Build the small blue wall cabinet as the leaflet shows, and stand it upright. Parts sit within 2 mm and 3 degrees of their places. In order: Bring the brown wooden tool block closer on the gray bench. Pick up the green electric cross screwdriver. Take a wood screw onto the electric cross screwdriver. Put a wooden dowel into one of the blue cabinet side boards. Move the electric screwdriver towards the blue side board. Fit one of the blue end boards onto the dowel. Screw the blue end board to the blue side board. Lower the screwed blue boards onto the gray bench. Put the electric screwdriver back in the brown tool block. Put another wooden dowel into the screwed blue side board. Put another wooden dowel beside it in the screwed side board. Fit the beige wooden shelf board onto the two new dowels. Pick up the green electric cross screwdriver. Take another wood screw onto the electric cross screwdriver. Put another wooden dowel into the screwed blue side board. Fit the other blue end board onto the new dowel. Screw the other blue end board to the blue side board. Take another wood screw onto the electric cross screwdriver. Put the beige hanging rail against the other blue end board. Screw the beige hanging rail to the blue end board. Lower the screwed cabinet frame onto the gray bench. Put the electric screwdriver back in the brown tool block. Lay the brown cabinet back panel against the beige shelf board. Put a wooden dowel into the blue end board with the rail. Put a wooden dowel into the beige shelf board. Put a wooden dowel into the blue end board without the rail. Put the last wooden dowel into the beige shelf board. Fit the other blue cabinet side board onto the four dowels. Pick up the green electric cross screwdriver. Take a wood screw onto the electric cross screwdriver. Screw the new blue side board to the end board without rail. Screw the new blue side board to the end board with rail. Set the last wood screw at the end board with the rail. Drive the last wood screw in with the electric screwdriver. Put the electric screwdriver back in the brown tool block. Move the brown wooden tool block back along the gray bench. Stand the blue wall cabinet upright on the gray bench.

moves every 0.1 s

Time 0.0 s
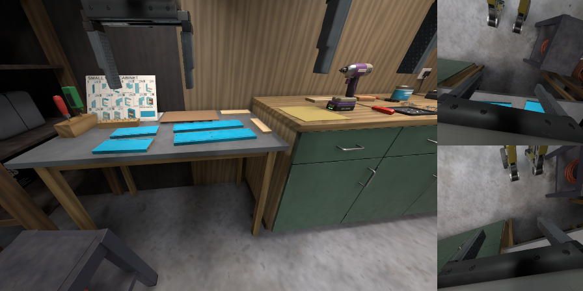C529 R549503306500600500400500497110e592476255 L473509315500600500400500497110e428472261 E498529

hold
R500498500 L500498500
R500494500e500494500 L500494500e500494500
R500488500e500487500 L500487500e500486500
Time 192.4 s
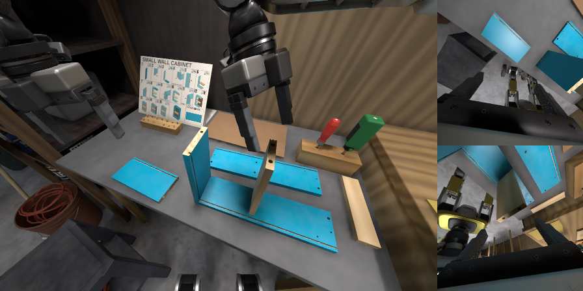C544 R525545302531587462577500564089e573494295 L438550307512599496599489506097e378510260 E500544

R502505500501536501468e521500493 L564494490493476491465
R502504501501536501500e522500492 L565495491492476492500
R502505502502535501479e523501491 L565496491491477492479
R503505502502535500500e524501489 L565497491491478492500
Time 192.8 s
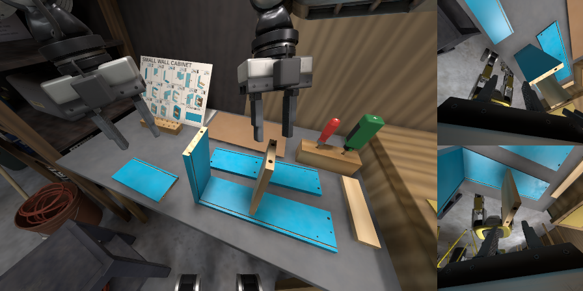C544 R526547302507588454599500516048e582494291 L466548303525596490589481541052e388502270 E500544

R502505502502536500480e524500487 L564498491491478493480
R502505503502536500500e524499485 L564499492490478493500
R503505504501535500481 L565500492489479493480
R503505505501535500500e527508486 L565501491488479493500
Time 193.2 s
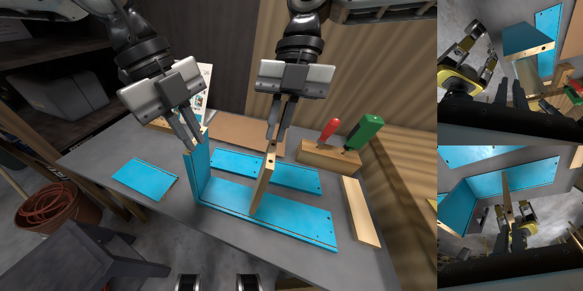C544 R527548304486589457595500470008e593494285 L490548300535593487573482566012e402494281 E500544

R502504505501536499492 L565503492487478493488
R502504505502536499500 L564504492486477493500
R502504505502535499500 L561505492485477493500
R503503504501529499500 L550505494487481495500
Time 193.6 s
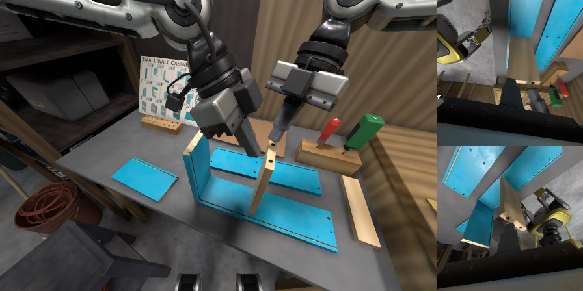C544 R528550306466590474562501422000e603496278 L519550295550585482542495590000e420490290 E500544

R502502503500521499500e512505491 L536505496490486496500
R500501502500511500500 L519503499494492497500
hold
hold
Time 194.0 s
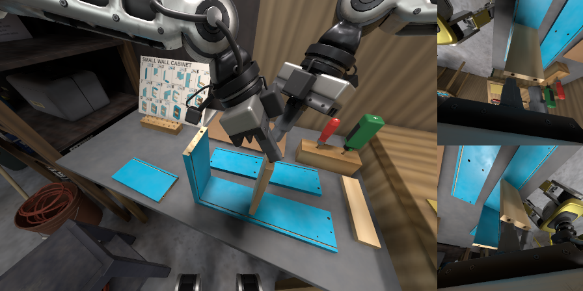C544 R528551307463591479551501414000e606497276 L526551295554582481533501594000e427490292 E500544

hold
R500503500 L500503500
R500507500 L500507500
R500511500 L500510500
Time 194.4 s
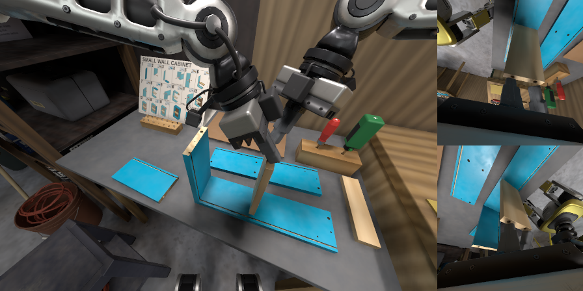C544 R528552307463591479551501414000e606498276 L526553295554582481533500594000e427491292 E500544

R501512500 L500512500
R501512500 L500513500
R501515500 L499518500
R501518500499500499500 L500521500
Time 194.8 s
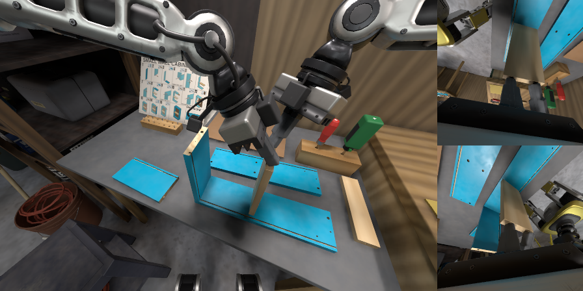C544 R528556307462590480551502414000e607500277 L527555295556581481533499594000e427492294 E500544

R501520500 L500523500
R501521500 L500524500
R501521500 L500524500
hold
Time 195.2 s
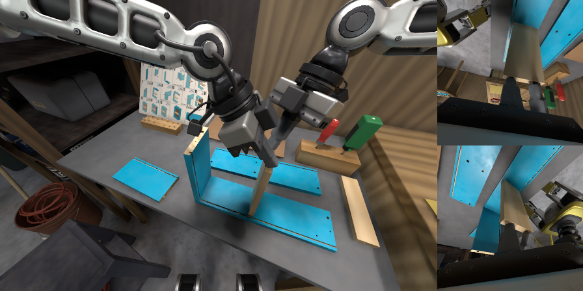C544 R528557308462591480551502414000e607501278 L527557296557580482533498594000e427493295 E500544

L500522500
hold
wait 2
R501512500 L500515500
R501503500e497496500 L500507500
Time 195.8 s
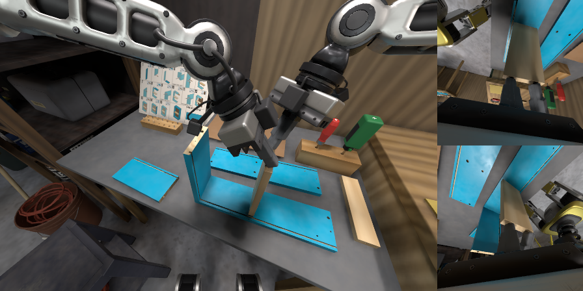C544 R528557308463590480551502414000e607501278 L527557296557580481533499594000e427493295 E500544

R501490499e497491497 L500494500
R503476500500500499510e499490495 L498481500501501503510
R511472505501500500507e503493493 L491474501504504502500
R522480511501501499500e507498491 L478479503507509502524
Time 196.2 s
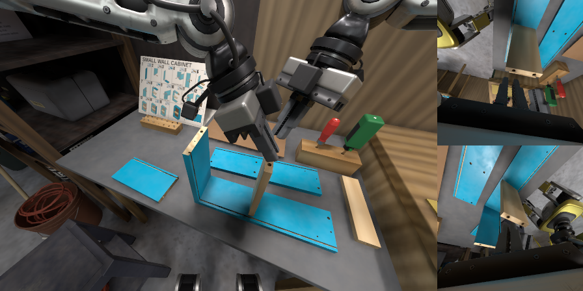C544 R530549308463591479551501414004e607498275 L525550295553583481536499593010e426490292 E500544

R538492521502507498506e514505486 L460490506512515504500
R551500529504513497514e519510481 L444500507515520505522
R557501533507520495500e520510478 L437504508515523506500e457508483
R558499536510527493508e517507477 L435505509514523506520
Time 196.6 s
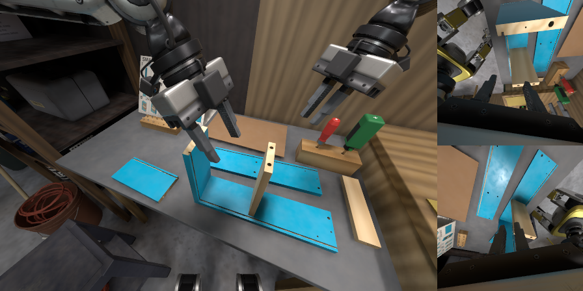C544 R552547321465594495530505405026e614501268 L500548298541590485563483576071e411492285 E500544

R558495538511530493500e515508480 L435506508513523507500
R557491538511532494509e512511486 L434506508512522507520
R557488538510533495500 L435506509511522507500
R556486538510534495509 L434506509510522507513
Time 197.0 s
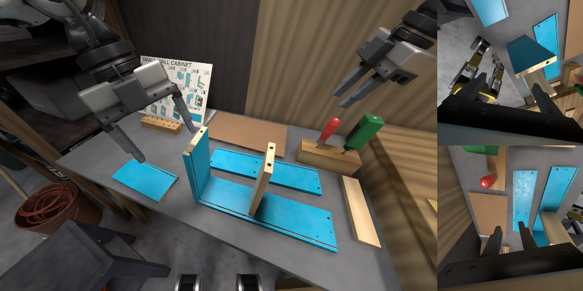C544 R577542337477595523484519403044e619505261 L472550302529595490585479548109e393499276 E500544

R554483537509534496500 L434505509509522508500
R551480535508534498510 L434505508509523508500e473518472
R548480533507535500500 L435505509508523508500
R546480531506535501511 L435505509508524509500
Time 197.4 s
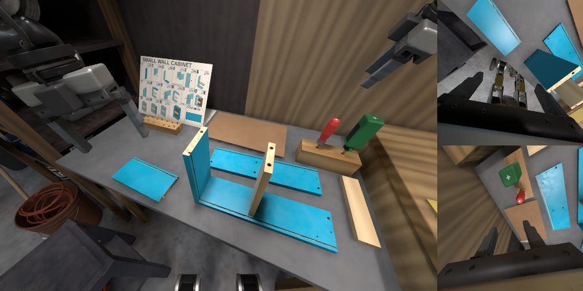C544 R598534351495592540440529425065e618503261 L444552305516599495598485515110e381507264 E500544

R541482527504535503500 L434505509507526510500
R537484522501535505505 L436504509506526510500
R531488516499535506500 L448504507505522509500
R525493511496534507500 L463503505503517507500
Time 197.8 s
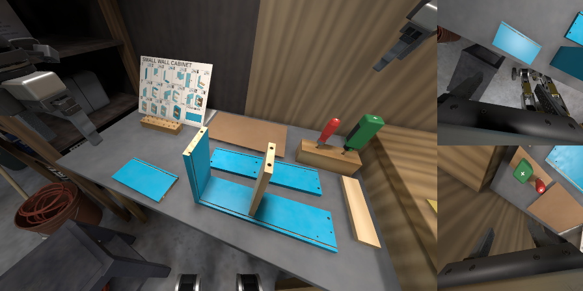C544 R613528359508592538409523464070e613499268 L420553308503600500598497480110e375516254 E500544

R519501503493533509500e485500521 L480502503502509505500
R512510495491532510500 L493501502501503502500
R506522486489531510500
R499530478487530510500 L500500500
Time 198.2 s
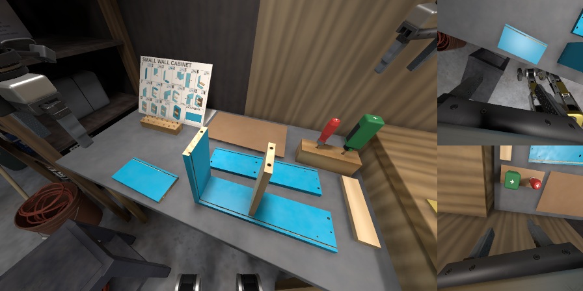C544 R618534356508598520401506508070e608500275 L417553309500600501597500474110e374517253 E500544

R493540471486527510500
R489546467486524509500e515513489
R489541471489517506500
R491529479494509503500
